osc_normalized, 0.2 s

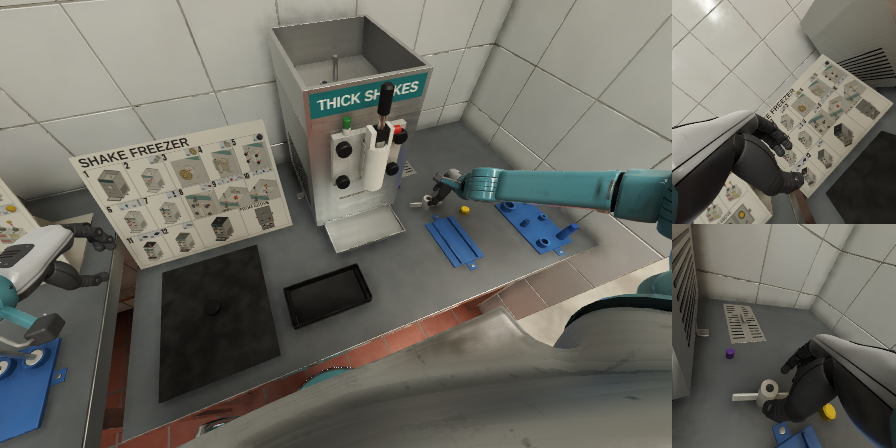R 501 -474 781, 25 23 -94, 68 -73 0, 30, tips 15 16 124, 15 79 126, 6 43 74. L 449 278 969, 31 -5 -95, -94 16 -31, 36, tips 16 -21 124, 24 -72 125, 6 -72 125. Base. Camera 138 -25 1345, 53 -20 -82, -35 -94 0

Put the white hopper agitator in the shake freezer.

[0.019, 0.026, -0.094, 0.000, 0.000, 0.000, 0.44, 0.000, 0.000, 0.000, 0.000, -0.016, 0.000, 0.000, 0.000, 0.000, 0.000, 0.000, 0.000, 0.000, 0.000, 0.000, 0.26, 0.000, 0.000, 0.000, 0.000, 0.000, 0.000, 0.000, 0.000, 0.000, 0.000, 0.000, 0.000]
